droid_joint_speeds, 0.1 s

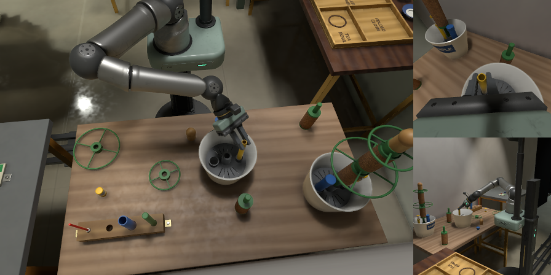R joints 42 80 78 131 38 -51 78, 534 223 197, 63 46 -63, 59 -81 0, 18. Torso joints 595. Camera 891 48 980, -45 6 -89, 10 99 1

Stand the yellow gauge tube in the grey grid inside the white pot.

[-0.03, 0.16, -0.15, -0.03, -0.23, -0.02, 0.04, 1.00, 0.000]
